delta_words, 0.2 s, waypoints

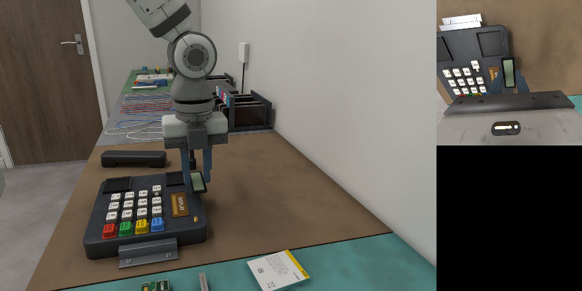R -41 266 460, 1 100 1, 98 -1 20, 27. Base. Camera 339, 0 40 92, 100 0 0

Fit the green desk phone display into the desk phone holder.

R left 25 down 4 near 27 tipaway 0 close 5 B500500500
